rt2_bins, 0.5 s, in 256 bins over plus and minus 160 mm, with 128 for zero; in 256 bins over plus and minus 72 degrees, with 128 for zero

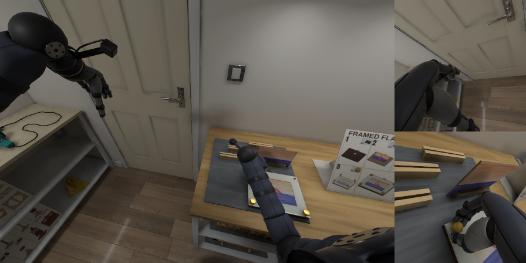R 467 -408 45, 1 0 -100, 22 -98 0, 13, tips 15 32 124, 24 61 125, 6 60 125, -10 42 56, -22 41 51. L 610 142 441, 0 0 -100, -100 0 0, 96, tips 15 12 123, 21 -106 124, 4 -106 125, -13 -107 122, -28 -104 102. Base. Camera 131 -24 686, 72 -21 -66, -28 -96 0

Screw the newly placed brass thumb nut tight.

0 128 128 129 128 128 81 255 128 125 129 128 129 128 128 129 129 128 129 127 128 128 128 128 128 128 128 128 128 0 128 128 128 128 128 128 128 128 128 128 128 128 128 128 128 128 128 128
